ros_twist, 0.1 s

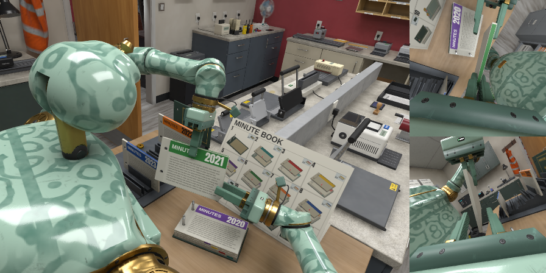R 405 8 206, -46 87 14, 80 48 -35, 40. L 375 106 280, -30 -17 -94, -80 -49 34, 7. Base. Camera -22 -406 715, 55 66 -51, 79 -60 8

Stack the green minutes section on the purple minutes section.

right_twist: {linear: {x: 0.000, y: 0.000, z: 0.000}, angular: {x: 0.00, y: -0.01, z: 0.04}}
right_gripper: {position: 0.000}
left_twist: {linear: {x: 0.000, y: 0.000, z: 0.000}, angular: {x: 0.00, y: 0.00, z: 0.00}}
left_gripper: {position: 0.000}
cmd_vel: {linear: {x: 0.000, y: 0.000}, angular: {z: 0.00}}
